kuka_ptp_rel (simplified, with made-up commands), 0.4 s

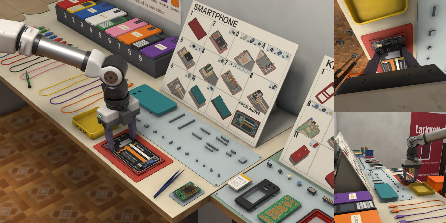R joints -47 103 107 113 84 69 43, 692 -49 22, 0 0 -100, 96 -27 0, 63. Torso joints 619. Camera -232 -897 949, 67 49 -56, 57 -82 -5

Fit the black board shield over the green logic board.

PTP_REL {A1 -0.12, A2 0.51, A3 -0.60, A4 0.30, A5 -0.52, A6 0.39, A7 -0.12}
GRIP(78.0)
